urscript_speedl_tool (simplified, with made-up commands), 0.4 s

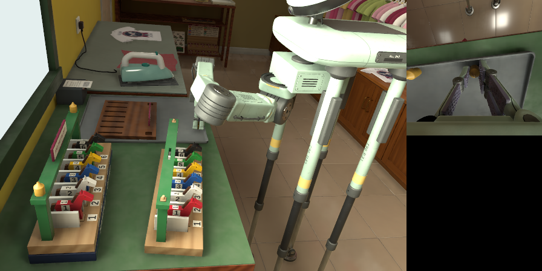R 47 659 1221, 0 100 0, 1 0 -100, 19. Base. Camera 1524, 5 50 86, 99 -10 0

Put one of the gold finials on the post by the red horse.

speedl(in_tool([0.000, 0.048, -0.119, 0.00, 0.00, -0.12]), a=5)
rq_move(234)
set_base([0.000, 0.000, 0.000])
